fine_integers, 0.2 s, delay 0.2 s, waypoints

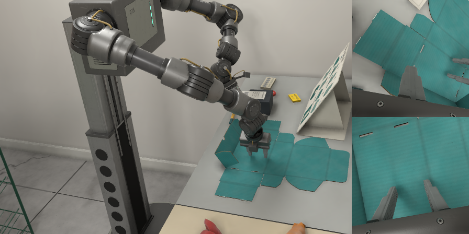R 547 10 27, -1 38 -93, 100 0 -1, 50. L 454 189 109, 51 -13 -85, 25 -93 29, 0. Base. Camera 890 -1364 1031, -39 78 -49, 92 38 -12
54673,969,2731,-20070,-20090,-3863,5042,45436,18917,10876,27909,4687,7379,0,0,0,0

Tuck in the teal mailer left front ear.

54624,1010,1045,-20208,-20000,-3865,5042,38142,18467,6541,27863,6681,7517,21,3,0,3
